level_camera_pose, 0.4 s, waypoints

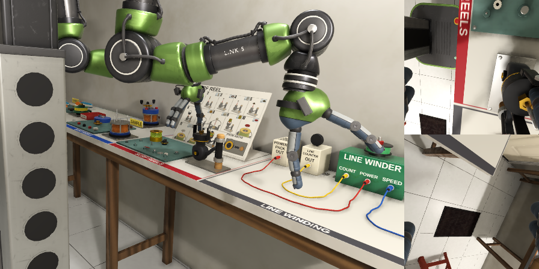R 250 153 539, 52 82 -24, 81 -56 -14, 126, tips 0 -75 146, 12 74 147, -12 74 147. L -42 201 1066, -14 98 -15, 67 21 71, 126, tips 0 76 145, 12 -74 147, -12 -73 147. Base. Camera 338, 1 21 98, 100 -7 0
R562538385552582476581444486126t500500500i500500500m500500500 L489550517486598485567521571126t500500500i500500500m500500500 B500500500

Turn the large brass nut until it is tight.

R563538385 L494550514486598485568521571126t500501500
